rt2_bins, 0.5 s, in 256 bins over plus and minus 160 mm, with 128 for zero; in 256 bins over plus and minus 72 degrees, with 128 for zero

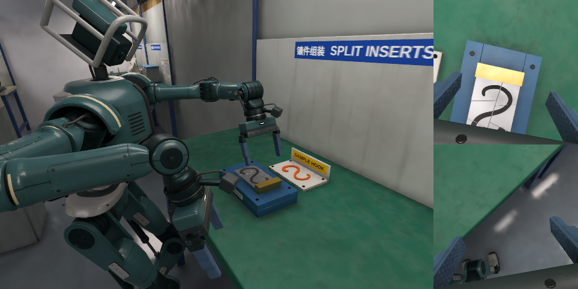R 363 -434 149, 34 -3 -94, -8 -100 0, 108. L 523 -98 163, 16 -30 -94, -90 -43 -1, 108. Base. Camera 377 -794 514, 0 92 -39, 100 -2 -5

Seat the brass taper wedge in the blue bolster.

0 128 128 128 128 128 128 5 120 133 158 128 128 128 5 128 128 128
